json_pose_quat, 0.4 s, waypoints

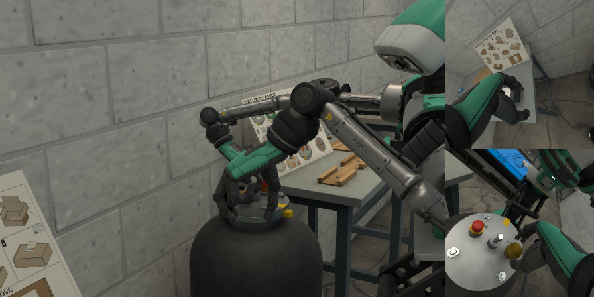R 521 -137 80, -1 -1 -100, -98 21 1, 46, tips 15 16 124, 24 77 126, 6 78 125, -10 40 66, -22 39 60. L 339 399 232, 0 -1 -100, -99 -17 1, 44, tips 15 -17 125, 24 -76 125, 6 -77 125, -10 -40 66, -22 -39 60. Base. Camera 90 1193 567, 34 -91 -26, -94 -34 -3
{"right": {"position": [0.521, -0.137, 0.080], "rotation": [0.005, 0.629, -0.777, 0.000], "gripper": 0.046, "thumb": [0.015, 0.016, 0.124], "index": [0.024, 0.077, 0.126], "middle": [0.006, 0.078, 0.125], "ring": [-0.010, 0.040, 0.066], "little": [-0.022, 0.039, 0.060]}, "left": {"position": [0.339, 0.399, 0.232], "rotation": [0.004, 0.765, -0.644, 0.001], "gripper": 0.044, "thumb": [0.015, -0.017, 0.125], "index": [0.024, -0.076, 0.125], "middle": [0.006, -0.077, 0.125], "ring": [-0.010, -0.040, 0.066], "little": [-0.022, -0.039, 0.060]}, "base": [0.000, 0.000, 0.000]}

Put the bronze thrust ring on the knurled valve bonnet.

{"right": {"position": [0.521, -0.137, 0.108], "rotation": [0.006, 0.629, -0.777, -0.001], "thumb": [0.014, 0.016, 0.124], "middle": [0.006, 0.077, 0.125], "little": [-0.021, 0.039, 0.059]}, "left": {"position": [0.339, 0.399, 0.231], "ring": [-0.010, -0.040, 0.067], "little": [-0.021, -0.040, 0.059]}}
